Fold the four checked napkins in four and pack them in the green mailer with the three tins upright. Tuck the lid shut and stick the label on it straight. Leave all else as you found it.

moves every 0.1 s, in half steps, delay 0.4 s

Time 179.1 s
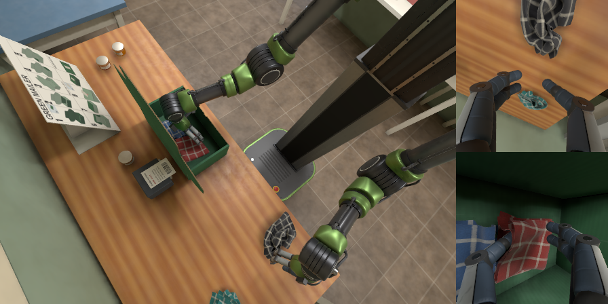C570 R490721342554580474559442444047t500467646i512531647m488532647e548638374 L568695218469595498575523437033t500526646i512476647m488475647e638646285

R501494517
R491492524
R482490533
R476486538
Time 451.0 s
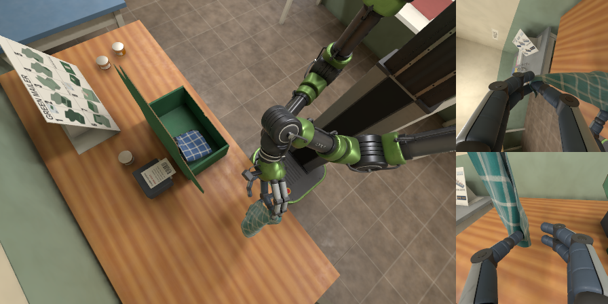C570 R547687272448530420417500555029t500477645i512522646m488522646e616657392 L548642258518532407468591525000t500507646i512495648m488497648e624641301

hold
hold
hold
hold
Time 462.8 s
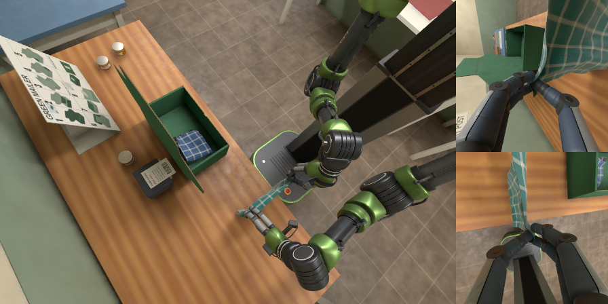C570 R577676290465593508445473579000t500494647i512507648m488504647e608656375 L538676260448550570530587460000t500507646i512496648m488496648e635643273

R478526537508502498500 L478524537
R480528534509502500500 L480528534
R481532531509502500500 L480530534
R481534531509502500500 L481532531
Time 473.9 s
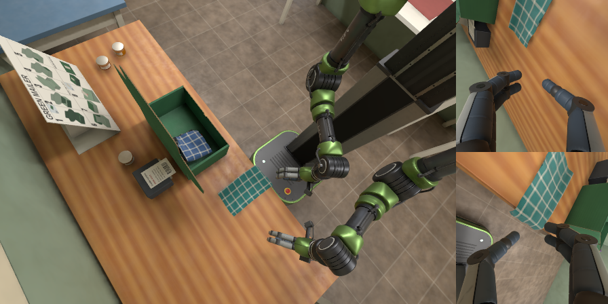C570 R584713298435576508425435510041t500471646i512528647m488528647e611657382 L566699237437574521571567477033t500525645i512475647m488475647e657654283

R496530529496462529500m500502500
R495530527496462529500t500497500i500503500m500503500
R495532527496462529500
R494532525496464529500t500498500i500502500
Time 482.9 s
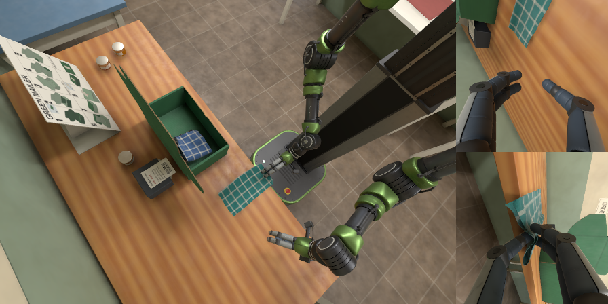C570 R571727305420523445481403487000t500494647i512506648m488506648e611655408 L566699237437574521571567477033t500525645i512475647m488475647e657654282

R475410485504498494500
R470402483504498494500
R467398482506498493500
R467396482506496493500
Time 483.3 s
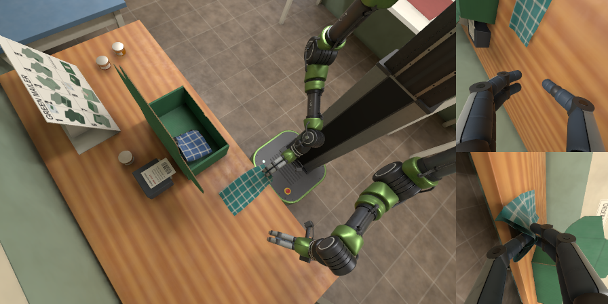C570 R569718303421527444478404484000t500494647i512506648m488506648e612654412 L566699238437574521571567477033t500525645i512475647m488475647e657654282

R465396481506494493500
R461394483506492493500
R457392485506490493500
R454390486507486492500
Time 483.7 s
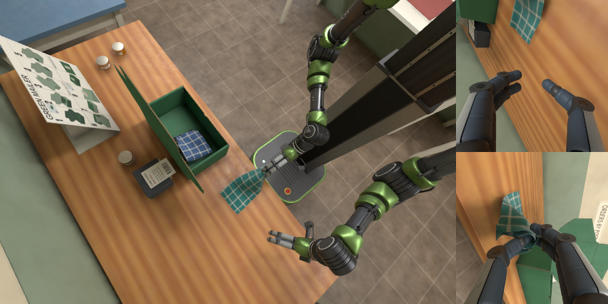C570 R564701301424532444474405481000t500494647i512506648m488506648e615653413 L566699238437574521571567477033t500525645i512475647m488475647e657654282

R450388488507484492500
R447388492507482492500
R445390497507482492500
R447396501509480491500
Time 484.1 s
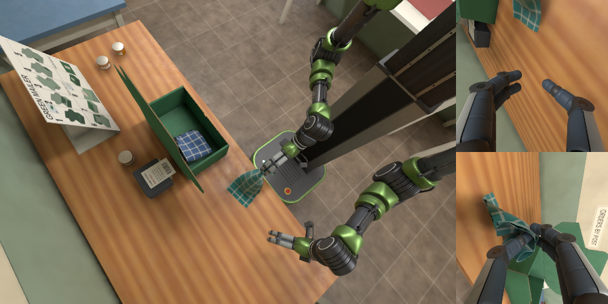C570 R557684298429538441471407476000t500494647i512506648m488506648e618654408 L566699237437574521571567477033t500525645i512475647m488475647e657654282

R448400507506478495500
R448404516503474501500
R446406526498472505500
R444408535494468510500
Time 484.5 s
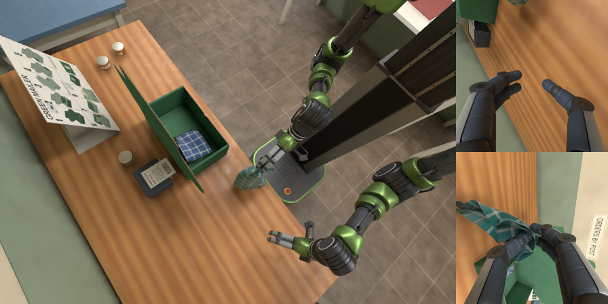C570 R548666296437544436469410468000t500494647i512506648m488506648e617656397 L566699237437574521571567477033t500525645i512475647m488475647e657654282

R441412543492466511500
R438420551492464511500
R435432555493464512500
R432448557493464512500
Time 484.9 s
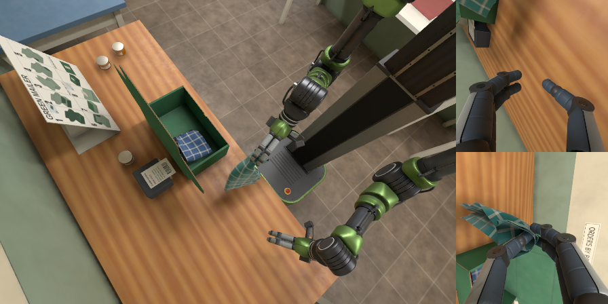C570 R539650299448544427476410464000t500494647i512505648m488506648e612657388 L566699237437574521571567477033t500525645i512475647m488475647e657654283

R431464559493466514500
R429478560497466517500
R426486564500468518500
R423492567503468521500
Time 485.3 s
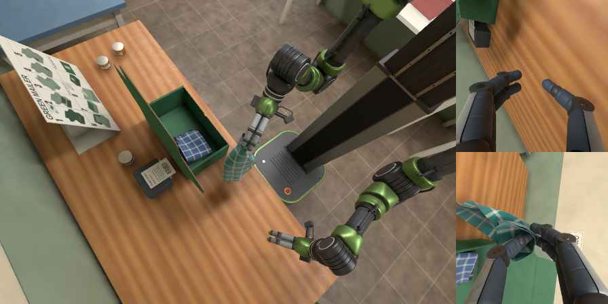C570 R529638308462537415489407464000t500494647i512505648m488506648e605657382 L566699237437574521571567477033t500525645i512475647m488475647e657654283

R419494572505470520500
R416496575505468520500
R415496578505470520500
R417496577505470520500
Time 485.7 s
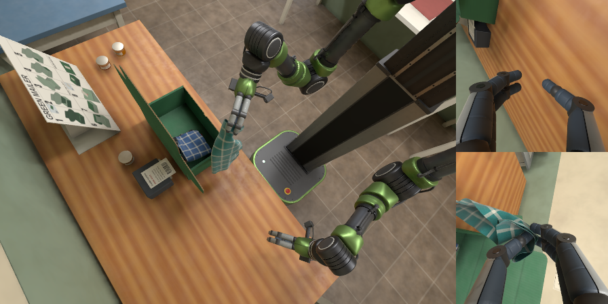C570 R516636318476533409505407465000t500494647i512505648m488506648e594655381 L566699238437574521571567477033t500525645i512475647m488475647e657654283

R420496573505470520500
R424496569505470520500
R431496564505472520500
R437496559504474518500
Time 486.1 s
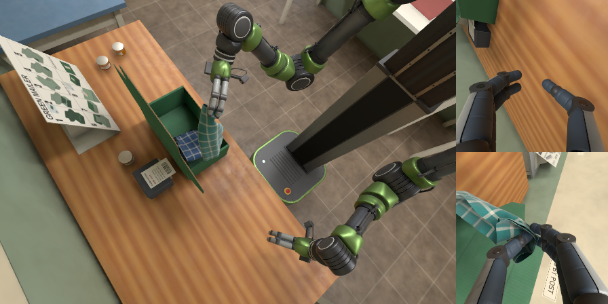C570 R502635330489534406522409465000t500494647i512505648m488506648e581652383 L566699238437574521571567477033t500525645i512475647m488475647e657654283

R444498551508476516500
R450502544513478509500
R455508537520480506500
R459514535523480502500
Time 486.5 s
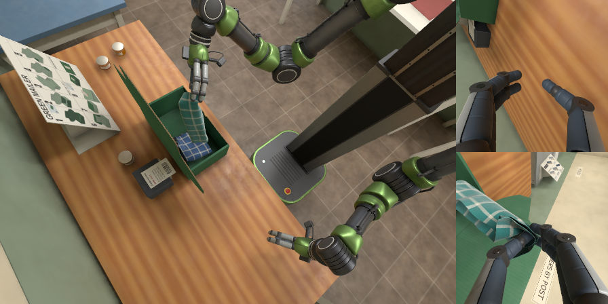C570 R490635341502536407537413468000t500494647i512505648m488506648e568647387 L566699238437574521571567477033t500525645i512475647m488475647e658654283

R462520531525482501500
R464526531525482501500
R467530529525482501500
R468532526522482500500
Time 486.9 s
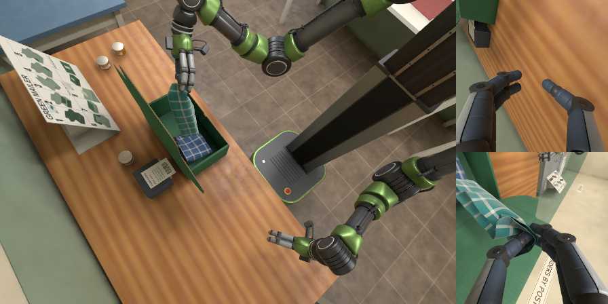C570 R482637348512544411545418465000t500494647i512505648m488506648e558641389 L566699238437574521571567477033t500525645i512475647m488475647e658654283

R474534524521484501500
R475532521519486502500
R480528518517488503500
R484522514514490502500
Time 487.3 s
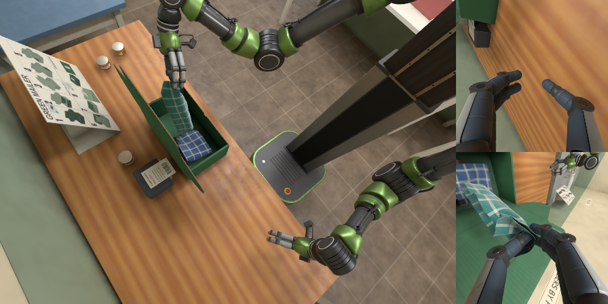C570 R476642353521556420549423460000t500494647i512505648m488506648e551635389 L566699238437574521571567477033t500525645i512475647m488475647e658654283

R489514510
R495506504506496499500
hold
hold
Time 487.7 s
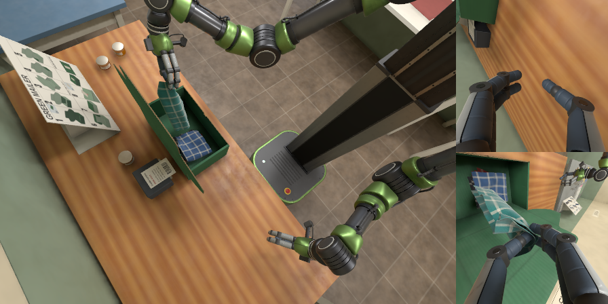C570 R472647357527563427553427456000t500494647i512505648m488506648e547632388 L566699238437574521571567477033t500525645i512475647m488475647e658654283

R504498500501500502500
hold
hold
hold
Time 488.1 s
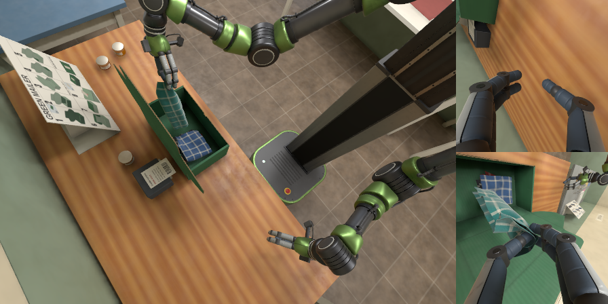C570 R471649358528565429554428455000t500494647i512505648m488506648e545630388 L566699238437574521571567477033t500525645i512475647m488475647e658654283

hold
hold
hold
hold
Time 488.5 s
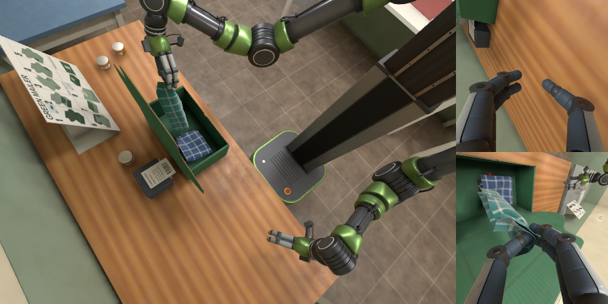C570 R471649358528565430554429455000t500494647i512505648m488506648e546631388 L566699238437574521571567477033t500525645i512475647m488475647e658654283

hold
hold
hold
hold
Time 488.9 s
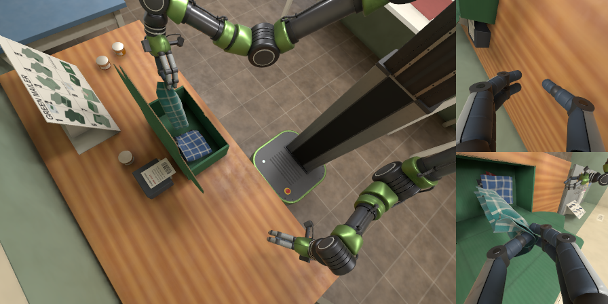C570 R471649358528565430554429455000t500494647i512505648m488506648e546631388 L566699238437574521571567477033t500525645i512475647m488475647e658654283

hold
hold
hold
hold
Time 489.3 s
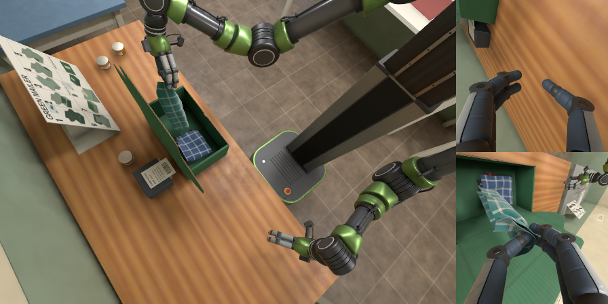C570 R471649358528565430554429455000t500494647i512505648m488506648e546631388 L566699238437574521571567477033t500525645i512475647m488475647e658654283

hold
hold
hold
hold
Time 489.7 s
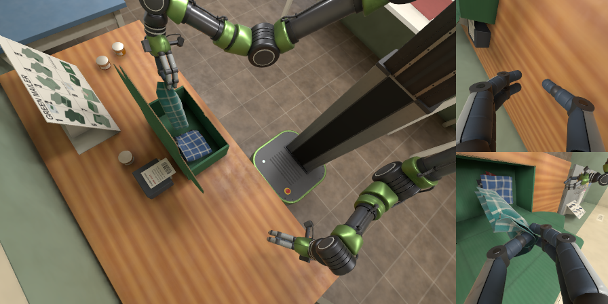C570 R471649358528565430554429455000t500494647i512505648m488506648e546631388 L566699238437574521571567477033t500525645i512475647m488475647e658654283

hold
hold
R505510497504500498500
R508524498509500496500
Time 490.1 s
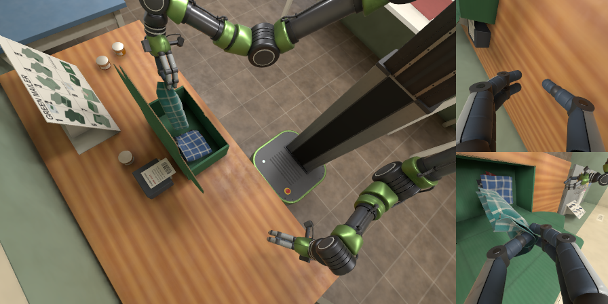C570 R471649358528565430554429455000t500494647i512505648m488506648e546631388 L566699238437574521571567477033t500525645i512475647m488475647e658654283

R511536495514500493500
R513538494517498494500
R518536487517498494500
R521530479514498496500
R527526472512498497500
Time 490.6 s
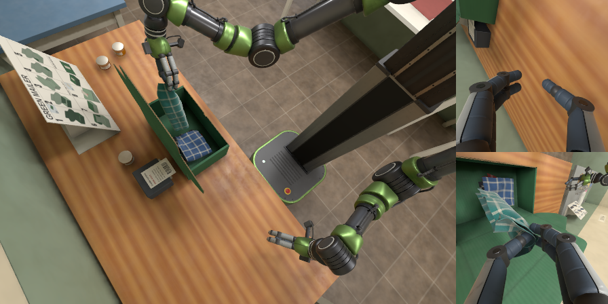C570 R471652357529567432553430452000t500494647i512505648m488506648e546631387 L566699238437574521571567477033t500525645i512475647m488475647e658654283

R528522467510498498500
R531522463510498498500
R532524460510500498500
R532524460509500500500
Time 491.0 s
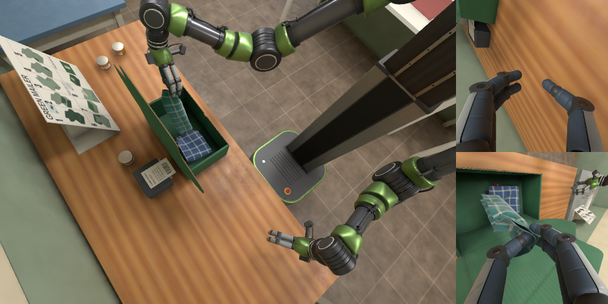C570 R474658355532572438551432447000t500494647i512505648m488506648e548633384 L566699238437575521571567477033t500525645i512475647m488475647e658654283

R532526460509500500500
R530528461509500500500
R529530462509500500500
R529534464509502500500
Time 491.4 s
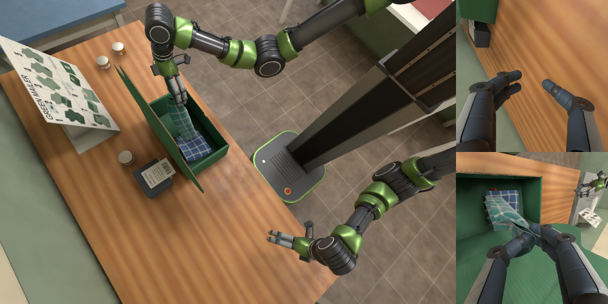C570 R479662349533575443551435444000t500494647i512505648m488506648e551635380 L566699238437574521571567477033t500525645i512475647m488475647e658654283

R529536464509502500500
R528536465511500499500
R528536465511500499500
R527538463512500501500
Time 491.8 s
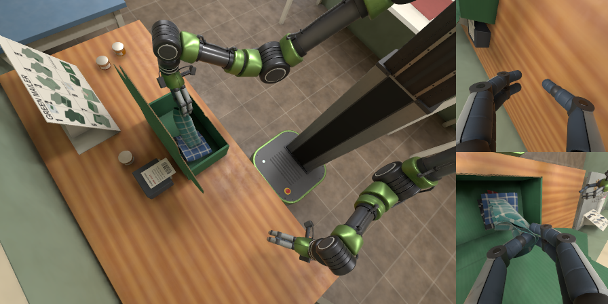C570 R483668342533578447550438440000t500494647i512505648m488506648e556638376 L566699238437574521571567477033t500525645i512475647m488475647e658654283

R529540462510500502500
R530544461511500504500
R531544459511500504500
R529544459511500504500
